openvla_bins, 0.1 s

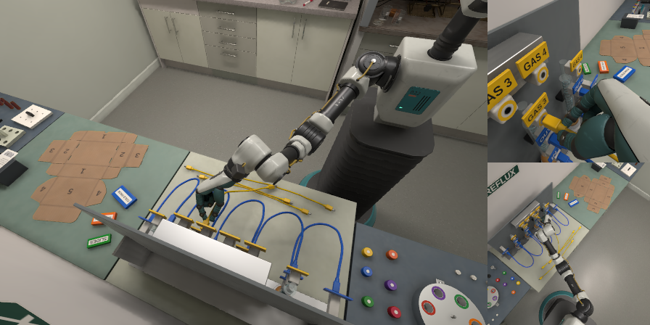R -97 152 612, -9 96 25, -98 -12 13, 0, tips 15 38 124, 16 57 125, 6 44 67, -10 40 59, -21 40 53. Base. Camera 1679, -4 -57 -82

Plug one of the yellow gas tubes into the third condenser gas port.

127 131 128 128 128 128 0 128 127 129 128 129 129 128 128 127 128 128 128 128 129 127 128 128 128
